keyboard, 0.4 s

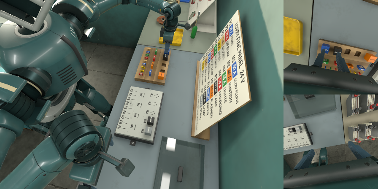R -110 475 109, 0 100 0, -21 0 -98, 110. L 130 646 756, -1 100 0, -23 0 -97, 37. Base. Camera 726, -1 82 57, 100 2 0

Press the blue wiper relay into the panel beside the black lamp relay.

L> d2 f13 w13
